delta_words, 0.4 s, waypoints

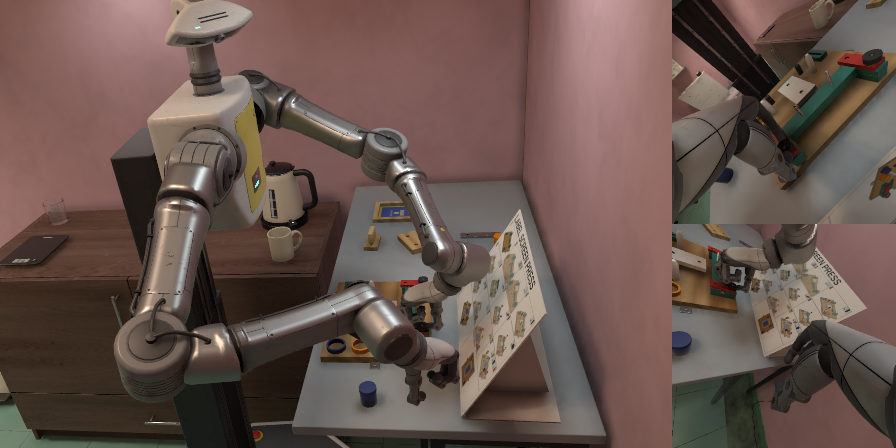R 89 770 815, 0 100 0, 76 0 65, 17, tips 16 27 122, 17 75 123, 7 47 80, -11 43 71. L 112 863 1124, -1 100 -1, 92 1 -39, 8, tips 17 -34 122, 18 -68 123, 7 -48 68, -11 -47 60. Base. Camera 922, -5 45 89, 99 11 0

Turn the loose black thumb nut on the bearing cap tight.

R right 0t501501500i500500500m500500500r500500500 L left 1 near 1 tipaway 1 cw 43 tipright 1 close 8t501486495i503514494m500500500r500501500 B500500500
